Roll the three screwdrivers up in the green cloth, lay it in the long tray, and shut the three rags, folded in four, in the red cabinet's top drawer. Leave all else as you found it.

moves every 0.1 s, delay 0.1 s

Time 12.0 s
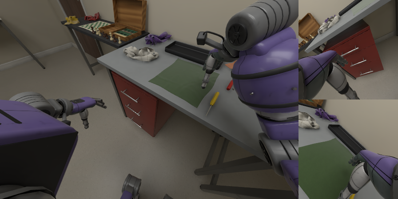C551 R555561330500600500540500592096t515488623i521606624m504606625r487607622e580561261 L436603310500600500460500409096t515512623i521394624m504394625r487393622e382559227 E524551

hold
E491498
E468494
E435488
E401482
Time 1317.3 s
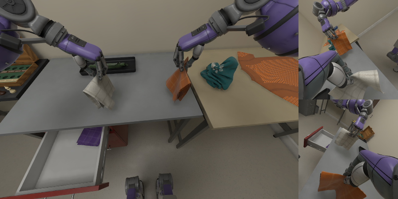C555 R533560329500600500401500515000t514536625i522550625m505553626r487547621e607532280 L452564322500600500401500490000t515465625i522449626m504449626r487452622e388537266 E495555

R518500481500508500500 L514500482500499499500
R515500485499506500500 L512499485500499499500
R511500489499504500500 L509500489
R505500494500502500500 L504500494
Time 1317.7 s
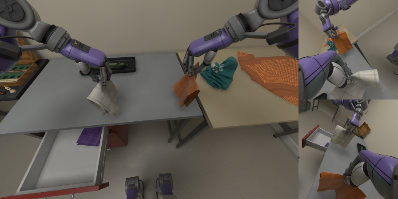C555 R539560322500600500403500525000t513536625i522550625m505553626r487547621e614531270 L458564315500600500401500488000t515465625i522449626m504449626r487452622e386537263 E495555

hold
L500500500
hold
hold
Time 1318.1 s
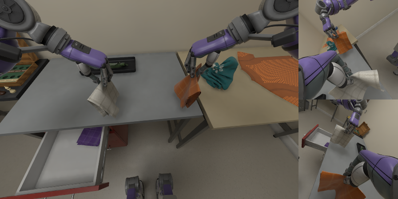C555 R540560321500600500403500526000t513536625i522550625m505553626r487547621e616530268 L458564314500600500401500488000t515465625i522449626m504449626r487452622e386537263 E495555

hold
hold
hold
hold
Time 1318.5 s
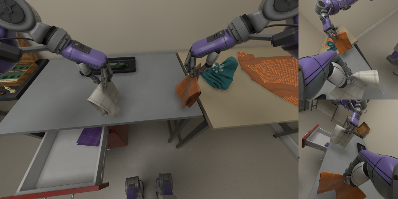C555 R540560321500600500403500526000t513536625i522550625m505553626r487547621e616530268 L458564314500600500401500488000t515465625i522449626m504449626r487452622e386537263 E495555

hold
hold
hold
hold
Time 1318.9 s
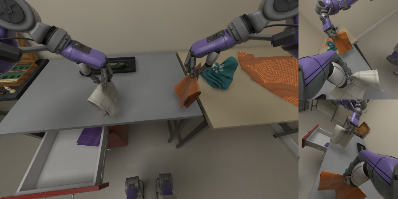C555 R540560321500600500403500526000t513536625i522550625m505553626r487547621e616530268 L458564314500600500401500488000t515465625i522449626m504449626r487452622e386537263 E495555

hold
hold
hold
hold
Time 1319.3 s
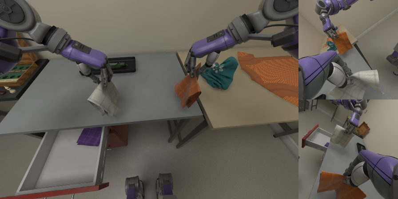C555 R540560321500600500403500526000t513536625i522550625m505553626r487547621e616530268 L458564314500600500401500488000t515465625i522449626m504449626r487452622e386537263 E495555

hold
hold
hold
hold
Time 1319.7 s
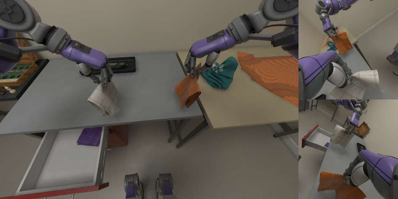C555 R540560321500600500403500526000t513536625i522550625m505553626r487547621e616530268 L458564314500600500401500488000t515465625i522449626m504449626r487452622e386537263 E495555

hold
B498501500
B490503500
B477508501
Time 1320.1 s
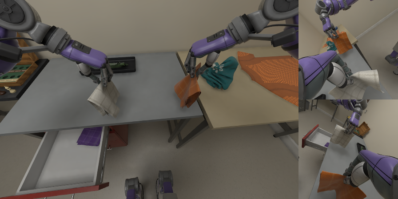C555 R540560321500600500403500526000t513536625i522550625m505553626r487547621e616530268 L458564314500600500401500488000t515465625i522449626m504449626r487452622e386537263 E495555

B463513501
B452517501
B447519501
B447519502
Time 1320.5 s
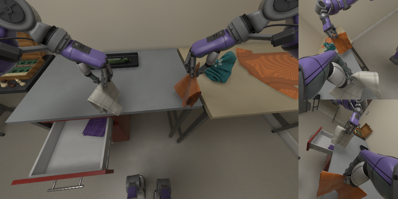C555 R540560321500600500403500526000t513536625i522550625m505553626r487547621e616530271 L458564314500600500401500488000t515465625i522449626m504449626r487452622e387537266 E495555

B453517502
B464513501
B477508500
B492503500
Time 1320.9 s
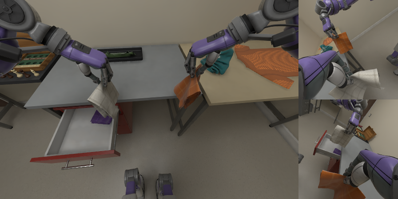C555 R540560321500600500403500526000t513536625i522550625m505553626r487547621e616530270 L458564314501600500401501488000t515465625i522449626m504449626r487452622e387537265 E495555

B500503500
B502505500
B501509500
B500514500
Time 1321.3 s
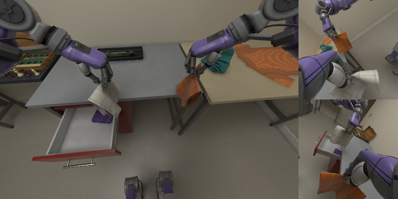C555 R540560321500600500403500526000t513536625i522550625m505553626r487547621e616530268 L458564314500600500401500488000t515465625i522449626m504449626r487452622e386537262 E495555

B499518500
B499521500
B499524501
B499527500
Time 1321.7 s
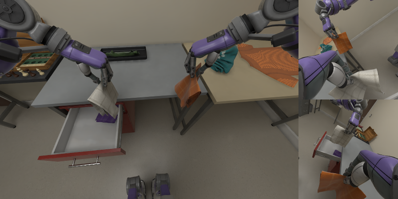C555 R540560321500600500403500526000t513536625i522550625m505553626r487547621e617530268 L458564314500600500401500488000t515465625i522449626m504449626r487452622e387537263 E495555

B499529500
B500532500
R500500500 B500534500
B500535500
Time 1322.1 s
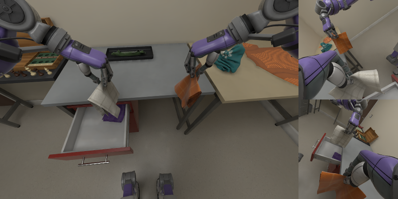C555 R540560321500600500403500526000t513536625i522550625m505553626r487547621e617530268 L458564314500600500401500488000t515465625i522449626m504449626r487452622e388537263 E495555

B499537500
B499539500
B499539500
B500540500
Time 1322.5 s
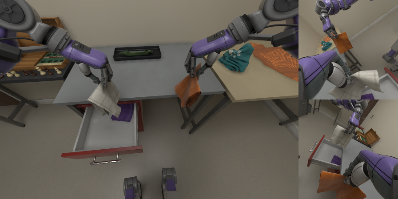C555 R540560321500600500403500526000t513536625i522550625m505553626r487547621e618530268 L458564314500600500401500488000t515465625i522449626m504449626r487452622e388537263 E495555

B500539500
B499539500
B499539500
B499538500
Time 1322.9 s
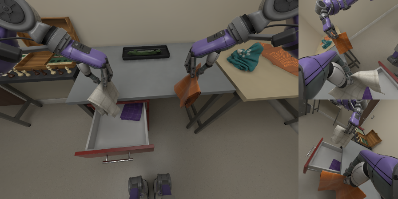C555 R540560321500600500403500526000t513536625i522550625m505553626r487547621e618530268 L458564314500600500401500488000t515465625i522449626m504449626r487452622e388537263 E495555

B500536500
B500535500
B500533500
B499531501
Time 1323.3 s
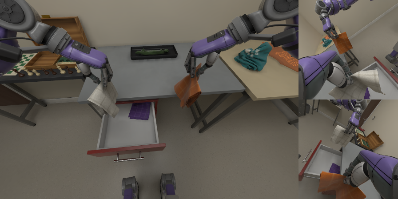C555 R540560321500600500403500526000t513536625i522550625m505553626r487547621e617530268 L458564314500600500401500488000t515465625i522449626m504449626r487452622e388537263 E495555

B499528501
B500526500
B500522499
B500519500
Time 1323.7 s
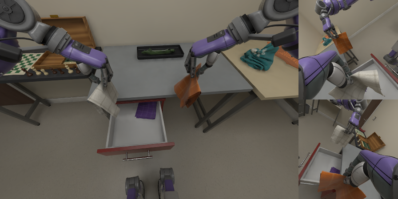C555 R540560321500600500403500526000t513536625i522550625m505553626r487547621e617530268 L458564314500600500401500488000t515465625i522449626m504449626r487452622e388537263 E495555

B500515500
B500512500
B500508500
hold
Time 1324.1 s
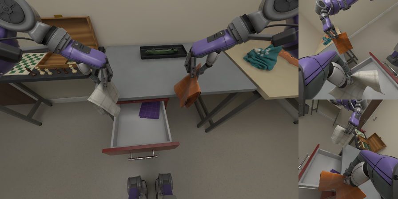C555 R540560321500600500403500526000t513536625i522550625m505553626r487547621e616530268 L458564314500600500401500488000t515465625i522449626m504449626r487452622e387537263 E495555

hold
hold
hold
hold
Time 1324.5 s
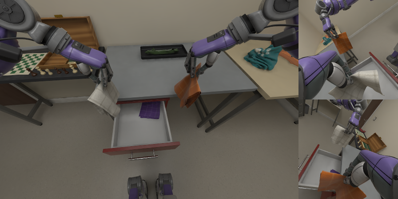C555 R540560321500600500403500526000t513536625i522550625m505553626r487547621e615530268 L458564314500600500401500488000t515465625i522449626m504449626r487452622e386537263 E495555

hold
hold
hold
hold
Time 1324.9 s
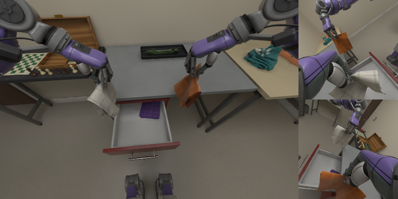C555 R540560321500600500403500526000t513536625i522550625m505553626r487547621e616530268 L458564314500600500401500488000t515465625i522449626m504449626r487452622e386537263 E495555

hold
hold
hold
hold
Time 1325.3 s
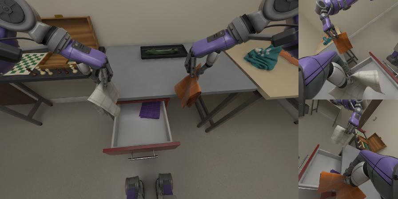C555 R540560321500600500403500526000t513536625i522550625m505553626r487547621e616530268 L458564314500600500401500488000t515465625i522449626m504449626r487452622e386537263 E495555

hold
hold
hold
hold
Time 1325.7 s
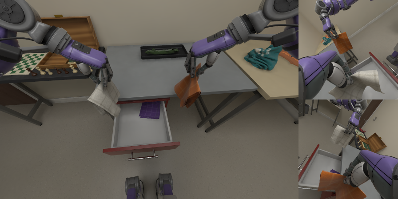C555 R540560321500600500403500526000t513536625i522550625m505553626r487547621e616530268 L458564314500600500401500488000t515465625i522449626m504449626r487452622e386537263 E495555

hold
hold
hold
hold
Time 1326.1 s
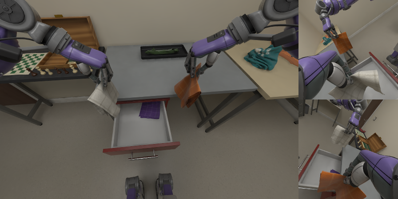C555 R540560321500600500403500526000t513536625i522550625m505553626r487547621e616530268 L458564314500600500401500488000t515465625i522449626m504449626r487452622e386537263 E495555

hold
hold
hold
hold
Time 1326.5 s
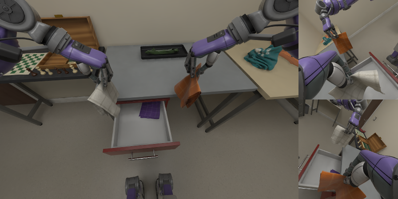C555 R540560321500600500403500526000t513536625i522550625m505553626r487547621e616530268 L458564314500600500401500488000t515465625i522449626m504449626r487452622e386537263 E495555

hold
hold
hold
hold
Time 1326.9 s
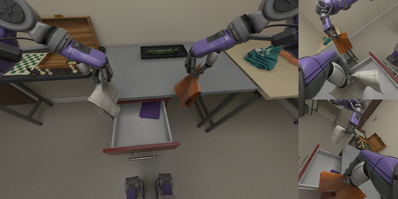C555 R540560321500600500403500526000t513536625i522550625m505553626r487547621e616530268 L458564314500600500401500488000t515465625i522449626m504449626r487452622e386537263 E495555

R504501500500503500500 L503505496500500502500
R508502499500507500500 L505510491500500504500
R511504498500510500500 L508516487499501505500
R513504498500512500500 L509519484499501506500
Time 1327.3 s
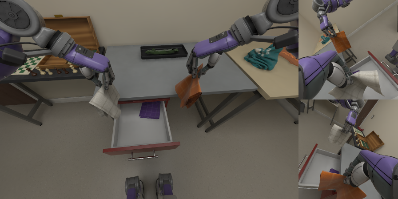C555 R543561321500600500405500532000t513536625i522550625m505553626r487547621e617530266 L460567311497600500401497488000t515465625i522449626m504449626r487452622e386538263 E495555

R513505498500513500500 L509521485499501507500
R513505498500514500500 L509523486499501508500
R512505498500514500500 L508524489499501508500
R511505497500514500500 L507525492500500507500
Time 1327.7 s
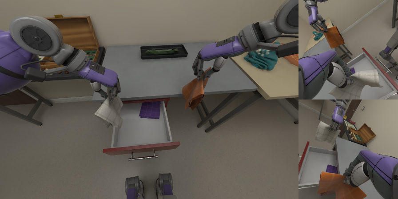C555 R548563320500600500413500550000t513536625i522549625m505553626r487547621e620529259 L463576305486599498402486490000t515465625i522449625m504449626r487452622e387540264 E495555

R510505497501513501500 L505525495500500506500
R510505496501513501500 L504526497499501506500
R510505496501513501500 L504527498499501507500
R509505496502512501500 L504527498500500506500e508507507
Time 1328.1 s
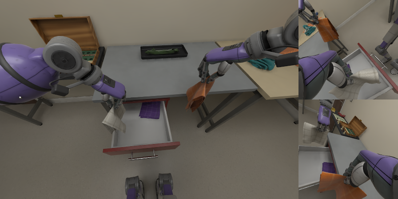C555 R552565318499600501425499566000t512536625i522549625m505553626r487547621e623528252 L465587303477597497403476491000t515465625i522449625m504449626r487452622e390544266 E495555

R509505496502512501500 L504529498500500506500
R509505495502513501500 L503529499500501506500
R509505495501513501500 L503530499499501506500
R508506495501513501500 L503532499499500506500
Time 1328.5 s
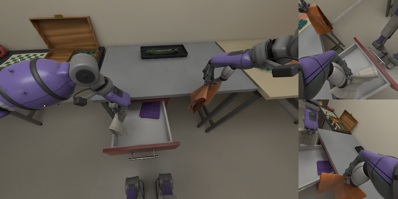C555 R556567317498600504438496579000t512536625i522549625m505553626r487547621e625526244 L466599303468595497406467492000t515465625i522449625m504449626r487452622e394548269 E495555

R507506495501512501500 L503532499500500506500
R507506494502513501500 L503532499500501506500
R507505494502513501500 L502534499500501506500
R506505494502512501500 L502533500500500506500
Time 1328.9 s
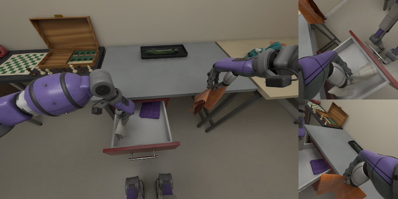C555 R559570314497600507454493589000t511536625i522549625m505553626r487547621e626524238 L467613302459591496409459493000t515465625i522449625m504449626r487452622e398554271 E495555

R504504495501510501500 L501528500500500505500
R502503496501507501500 L501520500500500503500e507505503
R501502498500504500500 L500511499
hold
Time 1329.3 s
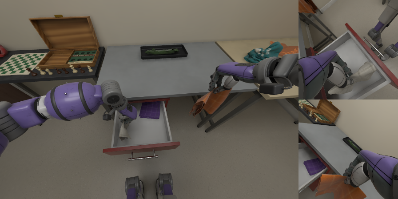C555 R561571313497600509466491594000t511536625i522549625m505553626r487547621e626523234 L467624302453588496412453493000t515464625i522449625m504449626r487452622e402559273 E495555

R500500500 L500500500
hold
hold
hold
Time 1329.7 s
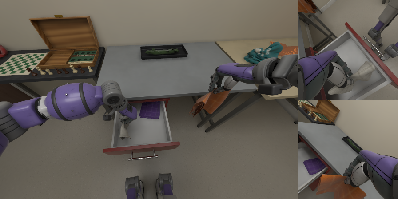C555 R561572313497600508467491594000t511536625i522549625m505553626r487547621e626523234 L467624302454589496412453493000t515464625i522449625m504449626r487452622e403559273 E495555

hold
L501499501
hold
hold
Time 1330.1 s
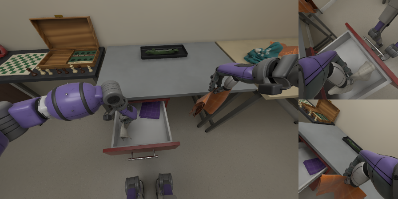C555 R561571313497600508467491594000t511536625i522549625m505553626r487547621e626523234 L467624303454589496412454493000t515465625i522449625m504449626r487452622e403559273 E495555

hold
hold
hold
hold
hold
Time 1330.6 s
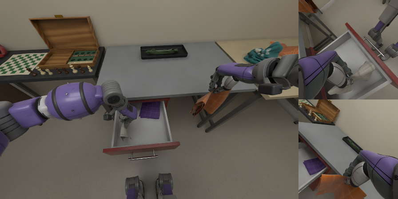C555 R561571313497600508467491594000t511536625i522549625m505553626r487547621e626523234 L467624303454589496412454493000t515465625i522449625m504449626r487452622e403559273 E495555

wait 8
L500505500500500503500
L501509500500500507500
L502513500499501509500
L502516500499500510500
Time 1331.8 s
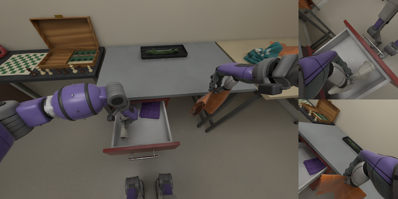C555 R561571313497600508467491594000t511536625i522549625m505553626r487547621e626523234 L467626303448585496415448493000t515464625i522449625m504449626r487452622e405560274 E495555

L503517500499500511500
L504516500499500512500
L504514501500500512500
L504513500500500511500
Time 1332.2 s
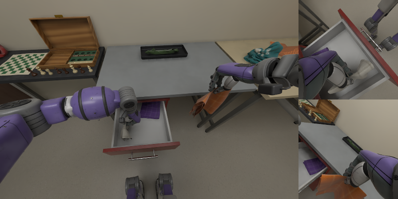C555 R561571313497600508467491594000t511536625i522549625m505553626r487547621e626523234 L468633302435576494424435494000t515464625i522450625m504449626r487452622e413563279 E495555

L505511500499500507500
L507510500
L511509501500501501500
L514509501
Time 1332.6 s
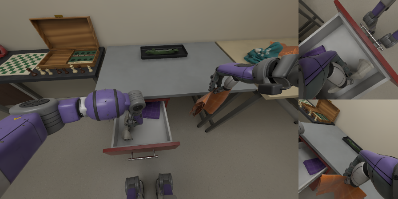C555 R561571313497600508467491594000t511536625i522549625m505553626r487547621e626523234 L470637303429570494431428495000t515464625i522450625m504449626r487452622e421566281 E495555

L516508501
L517507501
L516507501
L515507501
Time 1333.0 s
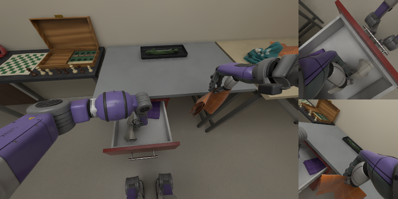C555 R561571313497600508467491594000t511536625i522549625m505553626r487547621e626523234 L477641303428569494431428495000t515464625i522450625m504449626r487452622e428569283 E495555

L514508501
L514508501
L514508501
L513507502
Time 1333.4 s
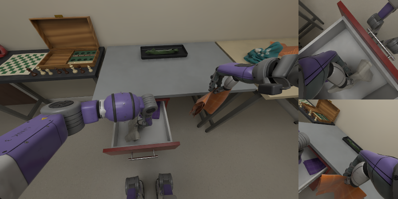C555 R561571313497600508467491594000t511536625i522549625m505553626r487547621e626523234 L483644304428569494431428495000t515464625i522450625m504449626r487452622e434571283 E495555

L511506501
L508504500
L504502500
hold
